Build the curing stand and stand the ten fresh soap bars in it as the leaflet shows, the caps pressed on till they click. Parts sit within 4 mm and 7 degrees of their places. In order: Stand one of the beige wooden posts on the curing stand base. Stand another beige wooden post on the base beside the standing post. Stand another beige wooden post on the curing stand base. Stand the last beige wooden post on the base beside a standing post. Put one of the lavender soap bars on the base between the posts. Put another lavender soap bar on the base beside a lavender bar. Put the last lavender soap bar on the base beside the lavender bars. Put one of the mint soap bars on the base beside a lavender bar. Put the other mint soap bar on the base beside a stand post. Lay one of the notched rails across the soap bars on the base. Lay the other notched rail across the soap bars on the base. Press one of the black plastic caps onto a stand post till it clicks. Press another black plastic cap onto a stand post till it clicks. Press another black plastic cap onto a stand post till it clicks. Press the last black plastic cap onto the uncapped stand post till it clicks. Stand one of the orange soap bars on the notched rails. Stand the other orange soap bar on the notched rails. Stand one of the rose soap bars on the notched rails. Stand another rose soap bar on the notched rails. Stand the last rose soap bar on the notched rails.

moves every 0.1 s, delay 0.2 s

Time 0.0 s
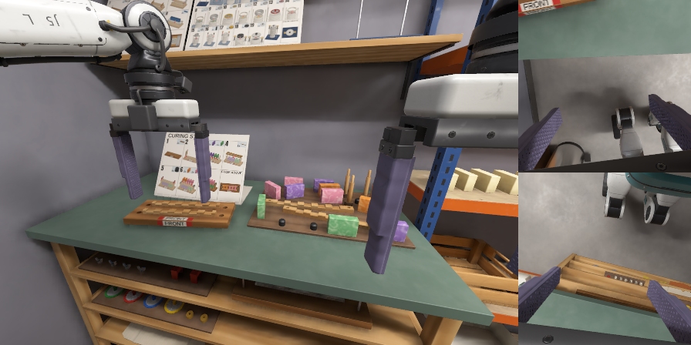C519 R548541289500600500401500511128e605490242 L458544335500600500599500489128e414492276 E506519

hold
R500498500 L500498500
R500494500e500494500 L500494500e500494500
R500488500e500487500 L500488500e500487500
R500482500e500482500 L500482500e500482500
R500478500e499480500 L500478500e501480500
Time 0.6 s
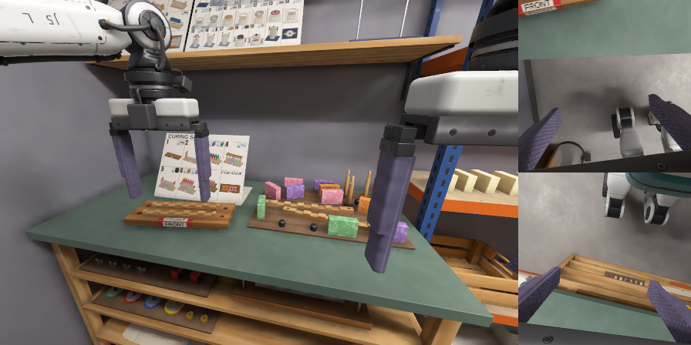C519 R548541289500600500401500511128e605490242 L458544335500600500599500489128e415493276 E506519

R500475500e499479500 L500475500e502479500
R500477500e499480500 L500477500e501480500
R500480500e500481500 L500480500e500481500
R500481500e500481500 L500481500e500481500
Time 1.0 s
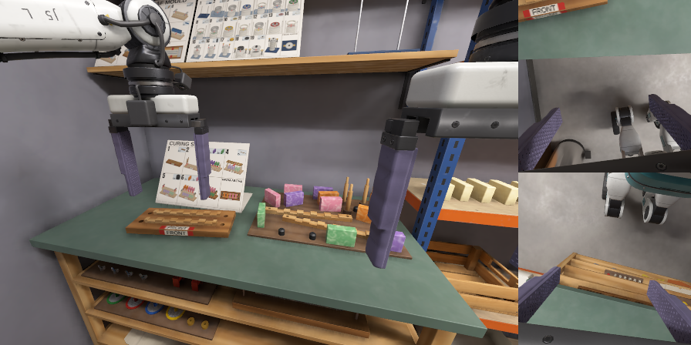C519 R548539289500600500401500511128e604490242 L458542335500600500599500489128e415493276 E506519

R500482500e500481500 L500482500e500481500
R500481500e500481500 L500481500e500481500
R500482500e500481500 L500482500e499481500
R500481500e500481500 L500482500e499481500
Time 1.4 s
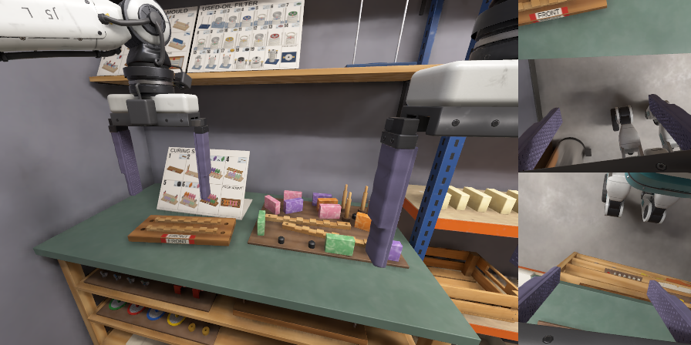C519 R548539289500600500401500511128e604490242 L459542335500600500599500489128e415493276 E506519

R500481500e500481500 L500481500e500481500
R500481500e500481500 L500480500e500481500
R500482500e500481500 L500481500e500481500
R500481500e500481500 L500482500e499481500
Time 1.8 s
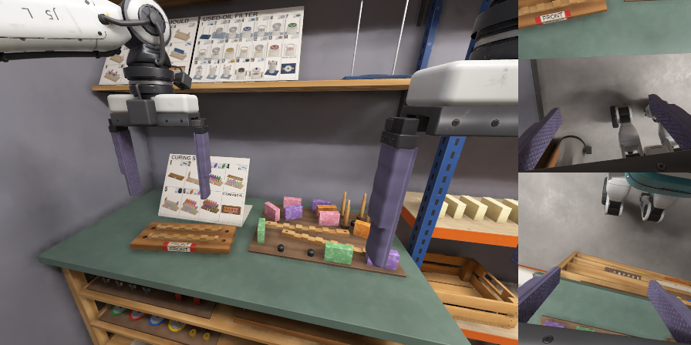C519 R548539289500600500401500511128e604490242 L459542335500600500599500489128e415493276 E506519

R500481500e500481500 L500481500e499480500
R500481500e501480500 L500481500e499480500
R500483500e501480500 L500483500e499480500
R500488500e502482500 L500488500e498482500
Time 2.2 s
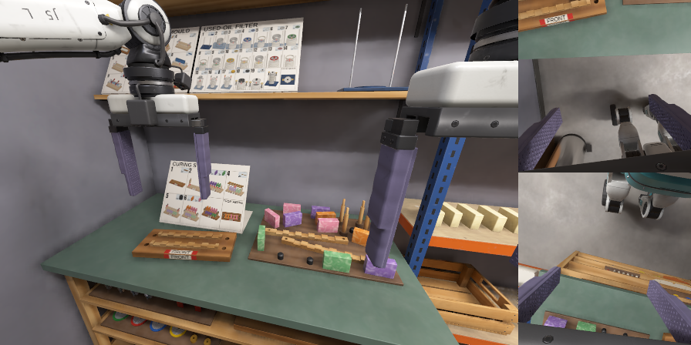C519 R548539289500600500401500511128e604490242 L459542335500600500599500489128e415493276 E506519

R500493500e501490500 L500493500e498490500
Le500497500
R500500500 L500500500
hold
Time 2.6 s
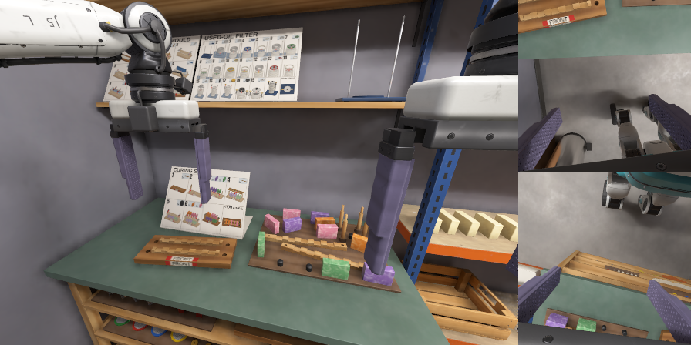C519 R548541289500600500401500511128e605490242 L458544335500600500599500489128e414493276 E506519

hold
R500499500
B504500506
B510500517
B517500529
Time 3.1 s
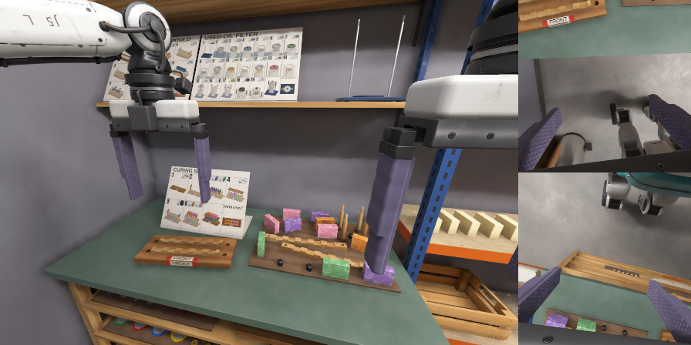C519 R548541289500600500401500511128e605490242 L458544335500600500599500489128e414492276 E506519

L498501502 B524501540
B530502550
R499500501 B535502558
R498500501 B538502565
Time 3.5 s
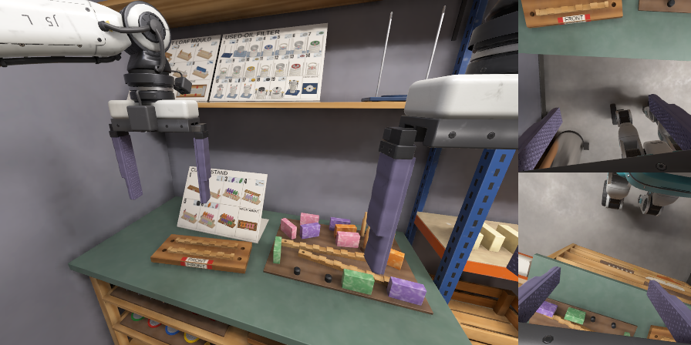C519 R548541289500600500401500511128e605490239 L458544335500600500599500489128e415492276 E506519

R499500501 L500500500 B541503571
B544503574
B545503575
B544503575
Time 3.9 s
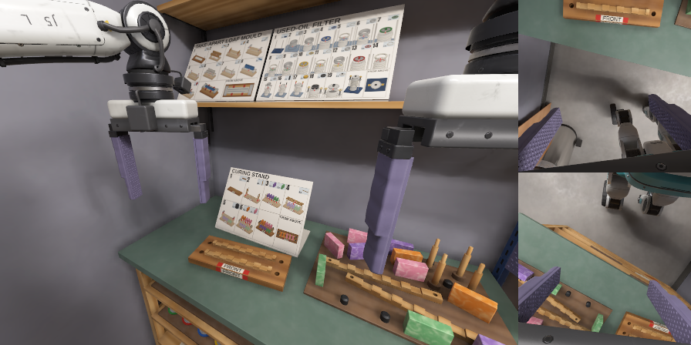C519 R548541289500600500401500511128e605490237 L458544335500600500599500489128e415492276 E506519

B542503573
B540503568
B537502562
B532502554
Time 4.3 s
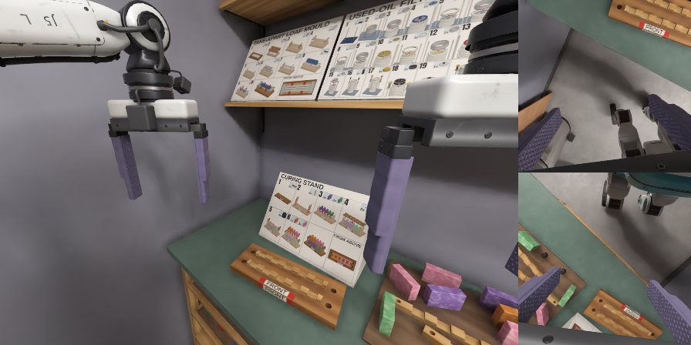C519 R548541289500600500401500511128e605490237 L458544335500600500599500489128e415492276 E506519

B526501545
B520501535
B514500524
R501500499 B507500512
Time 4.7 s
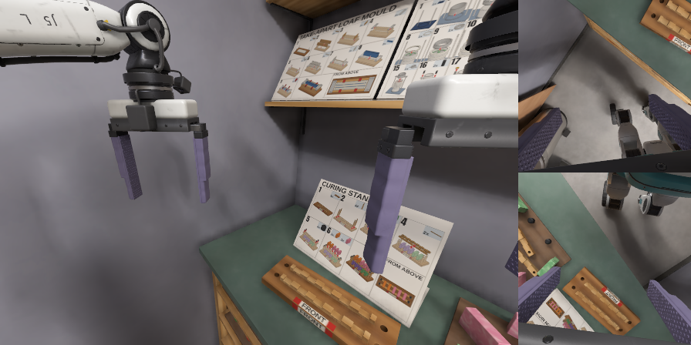C519 R548541289500600500401500511128e605489240 L458544335500600500599500489128e415492276 E506519

L502499500
R501499498 L502499499
hold
hold
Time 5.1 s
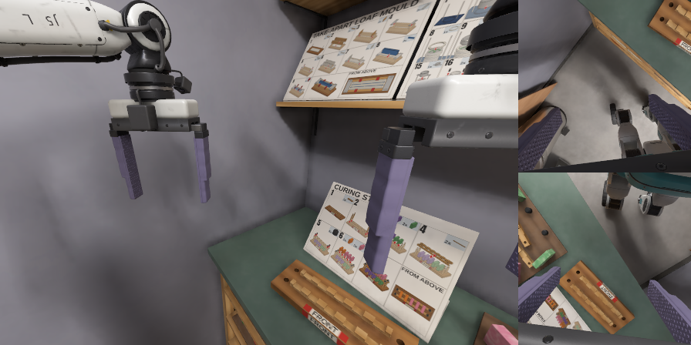C519 R548541289500600500401500511128e605490242 L459544335500600500599500489128e414492276 E506519

hold
E490505
E465517
E432533
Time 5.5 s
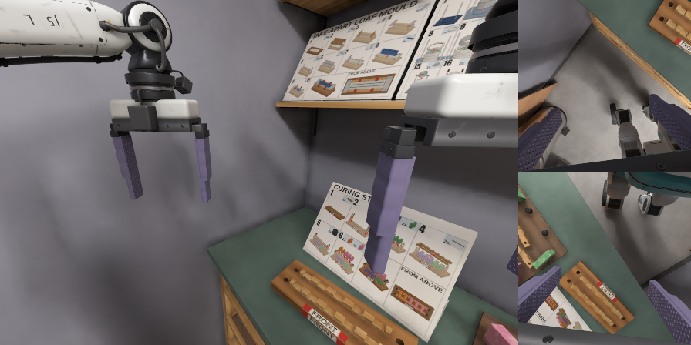C519 R548541289500600500401500510128e605490242 L458544335500600500599500489128e414492276 E506519

E401548
E384557
E383557
E401548
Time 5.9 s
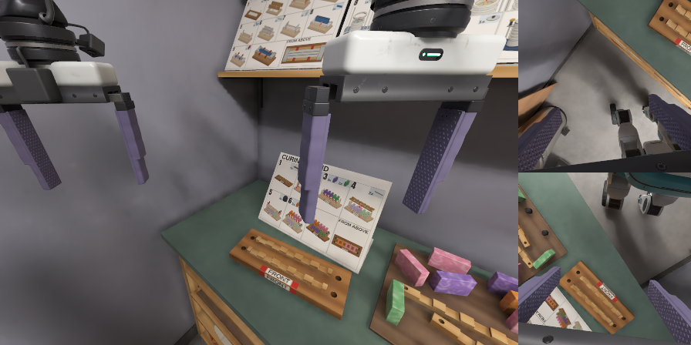C528 R527538301500600500402500480128e595486273 L428541317500600500598500520128e404489248 E489528

E434532
hold
hold
hold
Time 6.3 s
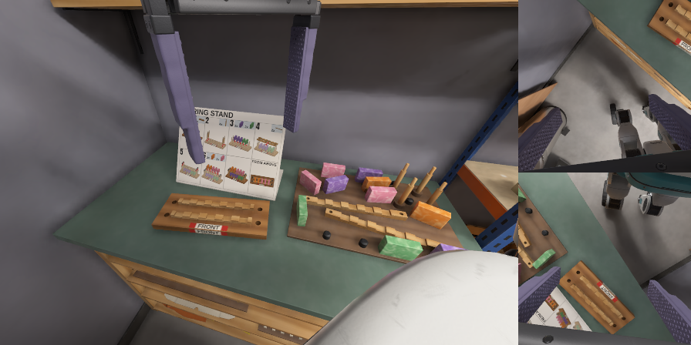C539 R496533306500600500418500443128e570482308 L399536282500600500582500557128e404485209 E466539

hold
hold
hold
R508497504500506500460
R517496509500512500460
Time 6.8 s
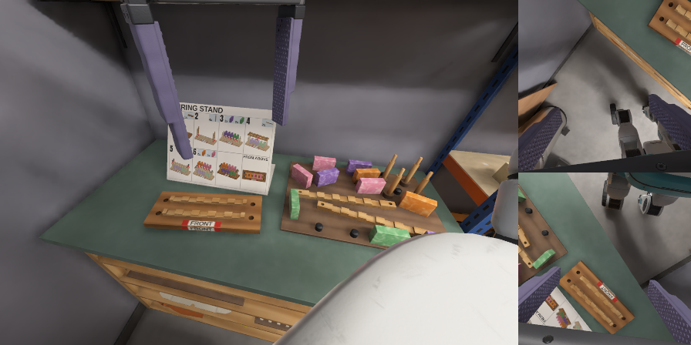C540 R494533306500600500419500441128e568482310 L397536280500600500581500559128e404484206 E464540

R522504512500515500460
R524513512500516500500
R524517513500517500460e523518508
R524518513500517499464
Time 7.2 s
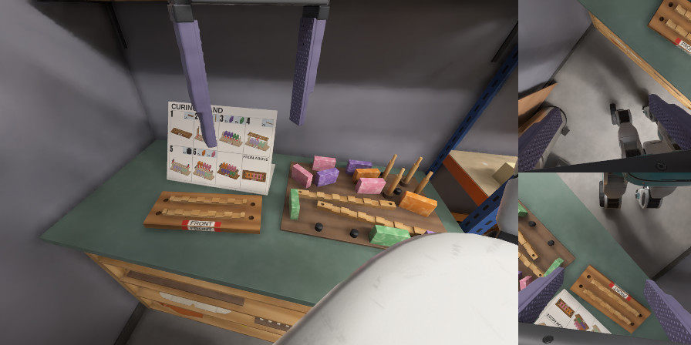C540 R501534310500600500410500457107e573484310 L397536280500600500581500559128e404484206 E464540

R524518513500517499500
R524518512500517500500e522523508
R524518512500517500500e521525508
R524518513500517500500e520526506
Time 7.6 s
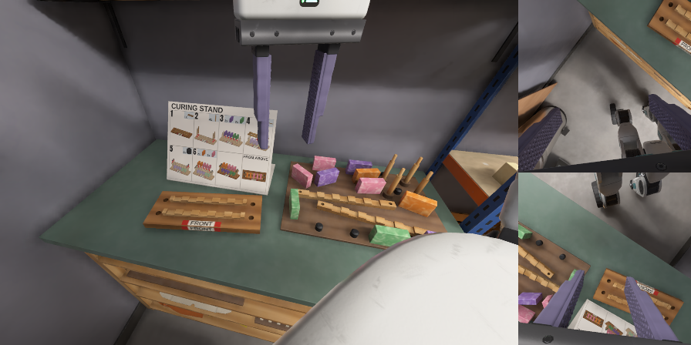C540 R512542316500600500402500482060e584491312 L397536280500600500581500559128e404484206 E464540

R524518513500517499500e519527506
R523518512500517499500
R523519512500517500500
R524518513500517500500
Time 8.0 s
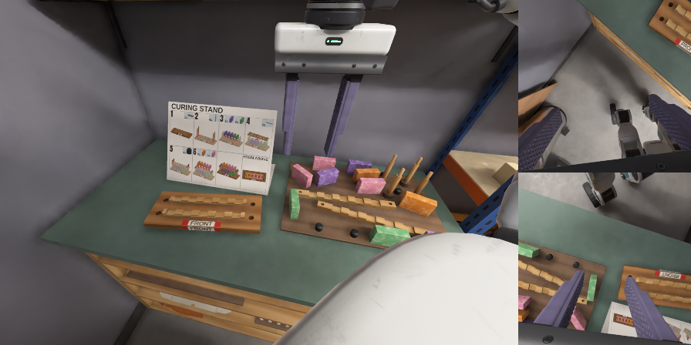C540 R523550322500600500400500508060e594504316 L397536280500600500581500559128e404485206 E464540

R524518513500517499500e517528499
R524518513500516499500e516529498
R524518512500516499500
R524518512500517500500
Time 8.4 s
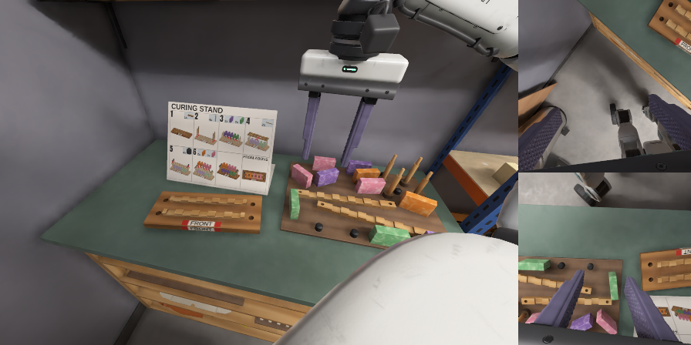C540 R533558327500600499406500534060e602516315 L397536280500600500581500559128e404484206 E464540

R523518513501517500500
R524519513501517499500
R524518512500517499500
R522517512500516500500
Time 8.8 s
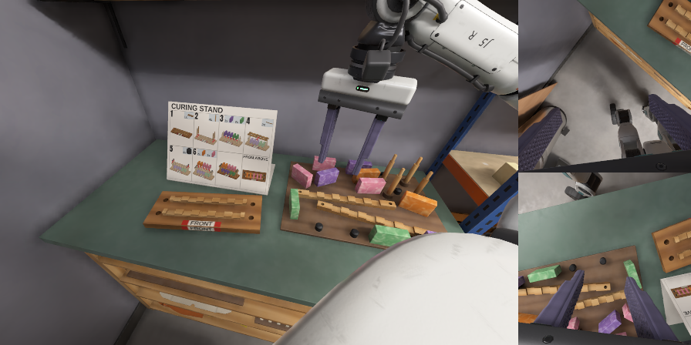C540 R544566333499600500418499557060e609529313 L397536280500600500581500559128e404484206 E464540

R518514510500513500500
R514510507500510499500
R512508506501508499500e505505493 Le500500499
R511509506501508499500e506503492
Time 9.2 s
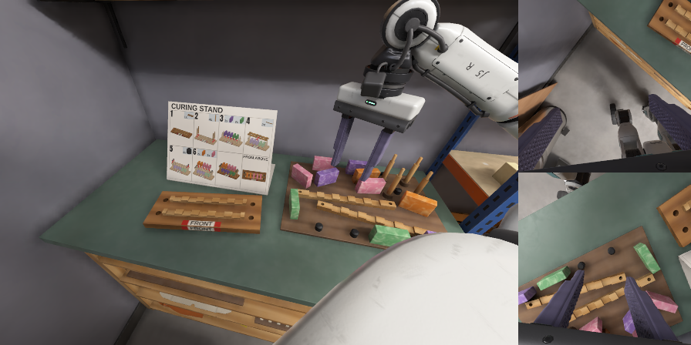C540 R553574338499600499433500574060e613539309 L397536280500600500581500559128e404484206 E464540

R517513509500512500500
R521515511500514500500
R515511508500510500500
hold
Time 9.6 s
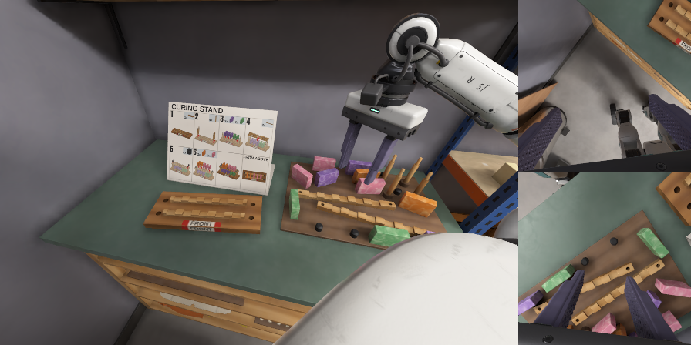C540 R559579341499600500446500584060e616543305 L397536280500600500581500559128e404484206 E464540

hold
hold
hold
R510501500500503501480
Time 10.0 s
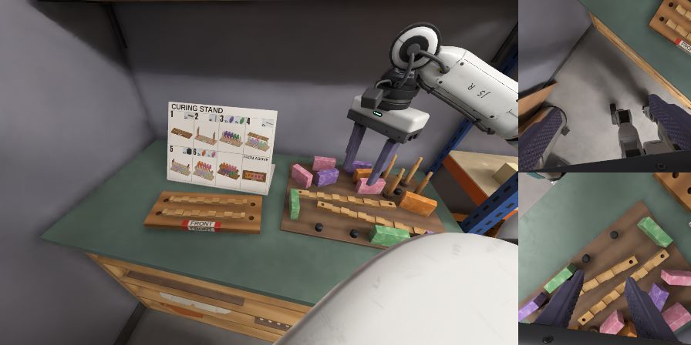C540 R562580342500600500451500587060e618545303 L397536280500600500581500559128e404484206 E464540

R521502500499505502500e509507485
R532505500498508504500e512509477
R539509502498510505500e513509472
R542511507498512505500e514504469
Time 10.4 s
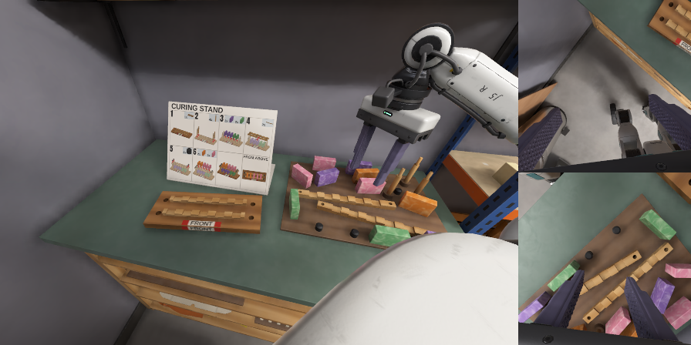C540 R568581343497600499455500590056e620546300 L397536279500600500581500559128e404484206 E464540

R543512510498512505500e511495474
R542512515498512505500e509489479
R540512519499513506500e506485486
R538512524499513506500e502488496
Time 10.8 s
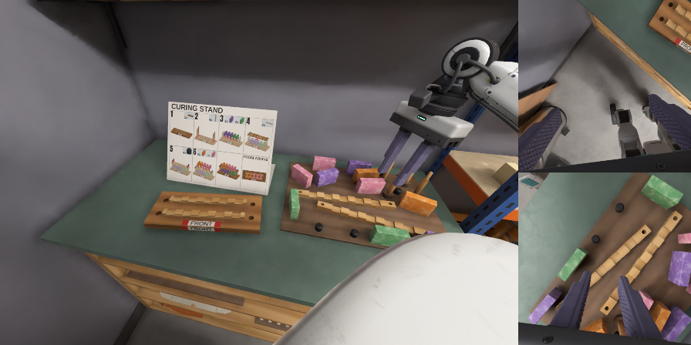C540 R587586346488599496472500596040e625548287 L397536280500600500581500559128e404484206 E464540

R536512529500513506500e499492505
R532512533500513506500e495497515
R529511535500512505500
R523510533501510504500
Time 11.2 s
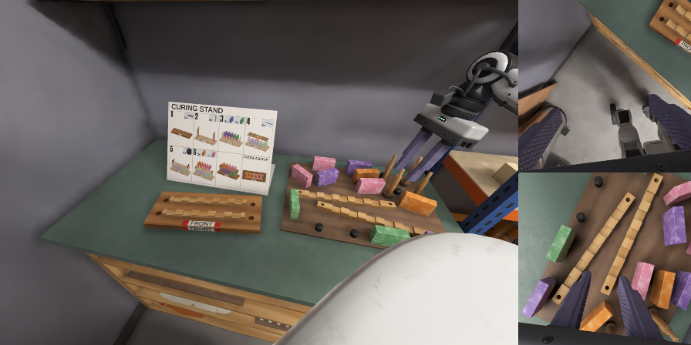C540 R604591357477597498492500600040e626543285 L397536280500600500581500559128e404484206 E464540

R518509529501508503500
R512506523501506502500
R507504517501505501500
R503502510
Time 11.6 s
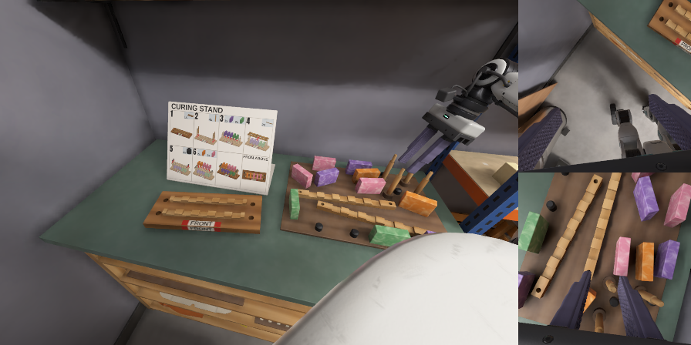C540 R614595370470595501507501600040e622541295 L397536280500600500581500559128e404484206 E464540

hold
R500500501501500500500
hold
R500501500
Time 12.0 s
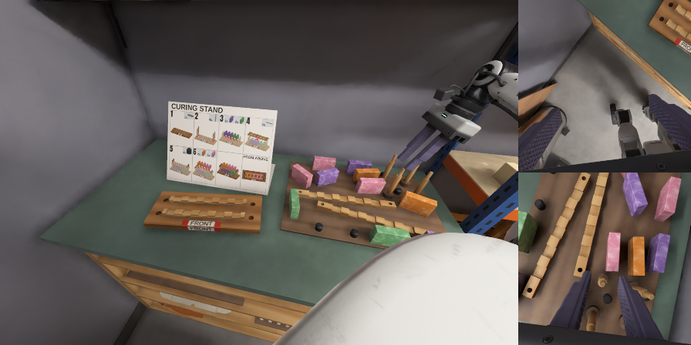C540 R615596374469595503510500600040e620541299 L397536280500600500581500559128e404484206 E464540

R500506500
R500512499
R500520499
R500528500
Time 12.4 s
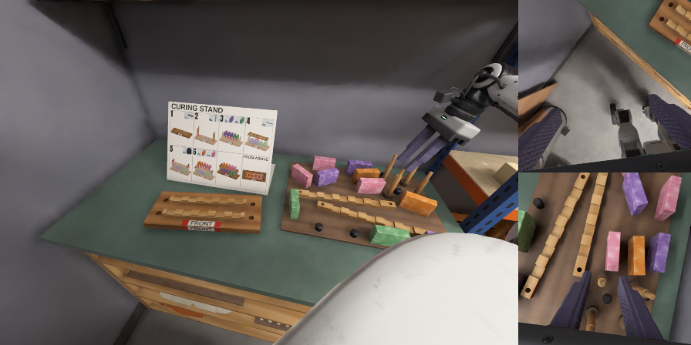C540 R615598374469595503510500600040e621541298 L397536280500600500581500559128e404484206 E464540

R500531500
R500529500
R500521500
R500511500
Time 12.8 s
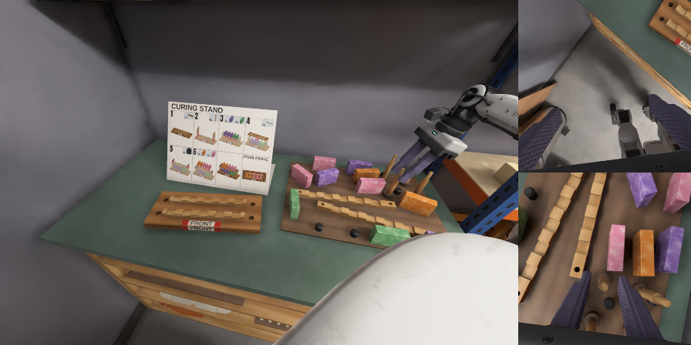C540 R615610373469595503510500600040e621541298 L397536280500600500581500559128e404484206 E464540

R500505500
hold
hold
hold
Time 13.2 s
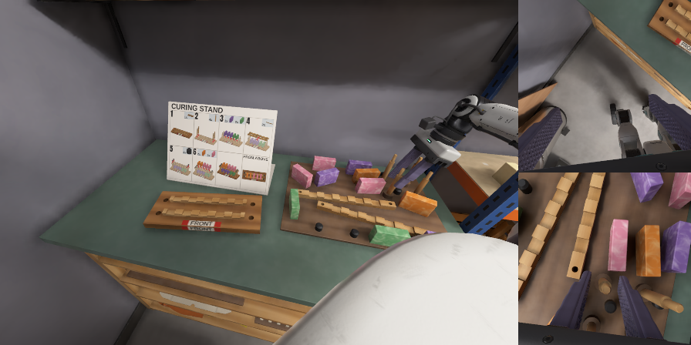C540 R615615374469595503510500600040e621541298 L397536280500600500581500559128e404484206 E464540

R500499500500500500460
hold
hold
hold
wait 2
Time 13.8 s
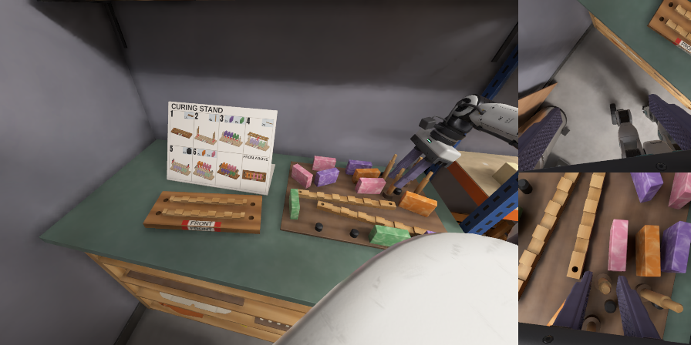C540 R615615374469595503510500600025e621541298 L397536280500600500581500559128e404484206 E464540

R500494500
R500482500
R497469500e500502498
R491458500500501500500
